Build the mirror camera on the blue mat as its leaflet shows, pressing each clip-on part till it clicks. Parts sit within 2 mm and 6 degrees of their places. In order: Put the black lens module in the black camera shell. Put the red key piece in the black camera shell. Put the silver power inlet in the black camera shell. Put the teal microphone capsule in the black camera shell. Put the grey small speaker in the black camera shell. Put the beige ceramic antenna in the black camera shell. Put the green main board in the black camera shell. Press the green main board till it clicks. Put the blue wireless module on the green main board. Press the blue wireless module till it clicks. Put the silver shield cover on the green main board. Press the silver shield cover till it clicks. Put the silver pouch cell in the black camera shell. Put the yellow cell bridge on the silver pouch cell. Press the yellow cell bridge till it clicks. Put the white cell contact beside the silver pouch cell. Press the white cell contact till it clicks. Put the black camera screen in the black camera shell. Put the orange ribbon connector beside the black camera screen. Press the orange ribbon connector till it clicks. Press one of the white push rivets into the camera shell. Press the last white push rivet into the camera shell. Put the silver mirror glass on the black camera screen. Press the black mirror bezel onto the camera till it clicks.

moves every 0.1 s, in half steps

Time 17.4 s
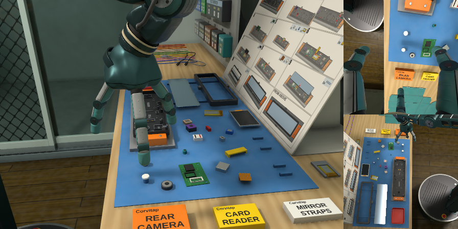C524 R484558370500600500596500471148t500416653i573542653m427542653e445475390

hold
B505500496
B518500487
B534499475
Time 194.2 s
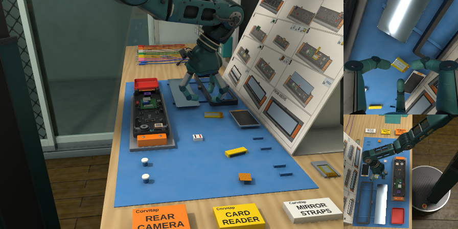C524 R525575455511599513599488505048t500467637i528516637m472516637e478496423

R502502497507562507500
R502502497506562506500
R502504497505562508500
R504504498505562510500
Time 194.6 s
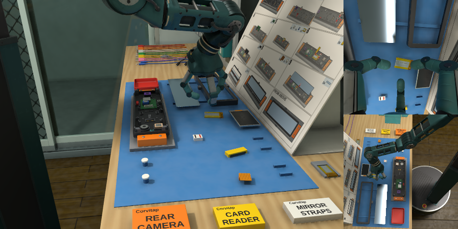C524 R526576454511599511591494458048t500467637i528516637m472516637e476500418

R504502498503562511500
R502502497503562511500
R504502498501562510500
R504504498497562512500
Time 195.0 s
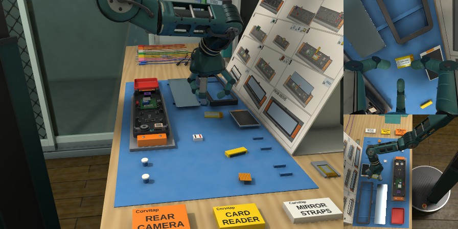C524 R526576454507599507562501421048t500467637i528516637m472516637e473503415

R504504498497562512500
R504504498497562512500
R502502497495562511500
R504502498494562510500
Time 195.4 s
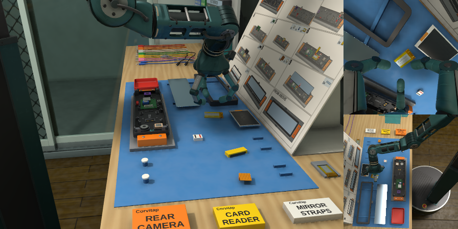C524 R527577453501600503524503403048t500467637i528516637m472516637e470505414

R502504497493562507500
R502502497495562504500
R501502498498556499500
R501502498499552497500
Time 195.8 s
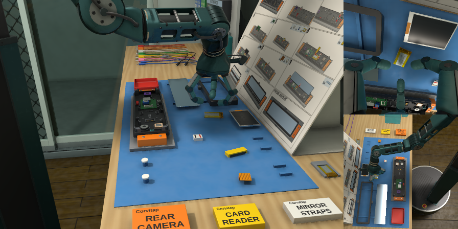C524 R527578452497600500478500402048t500467637i528516637m472516637e464509413

R501502498499546497500
R501502498499540497500
R501502498499532497500
R500504500499524497500
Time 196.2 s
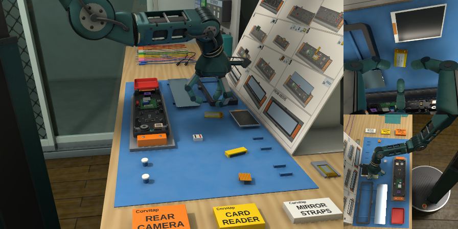C524 R528578452499600500449500414048t500467637i528516637m472516637e459511412

R500506500499516497500
R498510499498510499500
R500508500500506500500
hold
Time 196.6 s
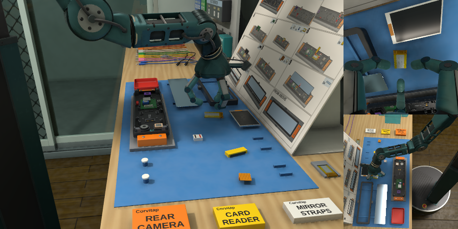C524 R528580452500600500441500419048t500467637i528516637m472516637e457512412

hold
hold
R498506499
R500514500500498500500
R500524500
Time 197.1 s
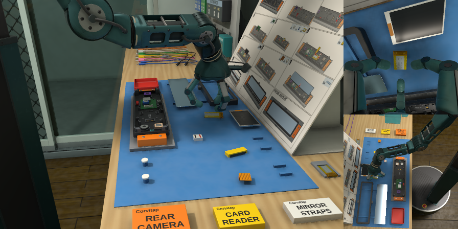C524 R528582452500600500442500418048t500467637i528516637m472516637e458512412

R502528501500498500500
R502526501
R500522500
R500516500
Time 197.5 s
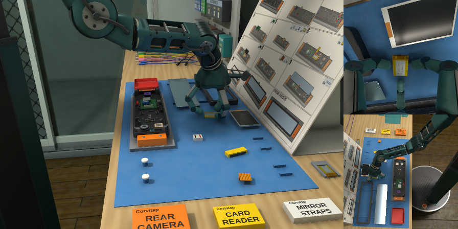C524 R528587452500600500443500418048t500467637i528516637m472516637e459511413

R500508500
R500502500
hold
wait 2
Rt500505500i495497500m505497500
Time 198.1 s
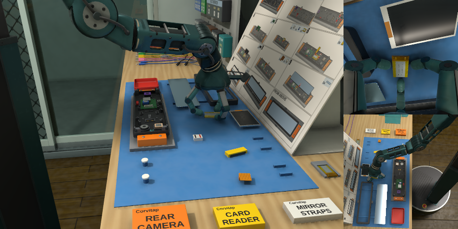C524 R528588452500600500443500418048t500468637i528516637m472516636e460511413

Rt500511500i490494500m510494500
Rt500501499i498499499m502499499
Rt500504498i495497497m505497497
R500502500t500506496i491495494m506496496
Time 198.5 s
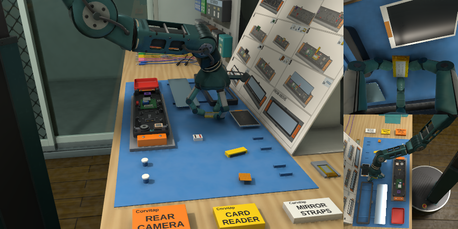C524 R528588452500600500443500418037t500472636i524514636m478513635e460511413

Rm507496496
R500494500
R500484500t500505498i494496498m504498499
R500470500i494496497
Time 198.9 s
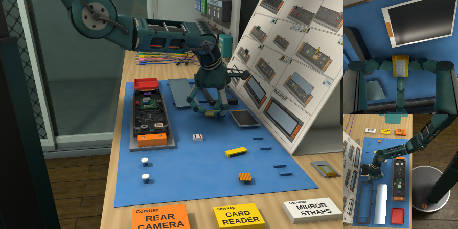C524 R528586452500600500443500418036t500472637i524514637m480512635e459511413

R500452500500498500500m502499499
R496452500498484499500
R488468497500462500500
R482486496499446502500t500506497i493495496m504498498
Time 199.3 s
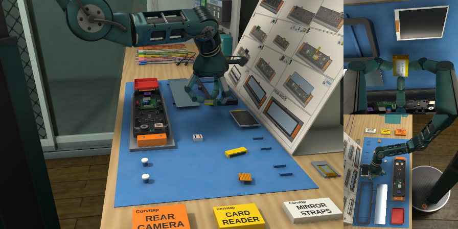C524 R526577452500600500460500408036t500472637i524514637m480512635e457512412

R482490496499440502500t500507496i492495495
R480492497499438502500i492495495m505497498
R480492497500436500500i492494495
R480492497500436500500i492494495
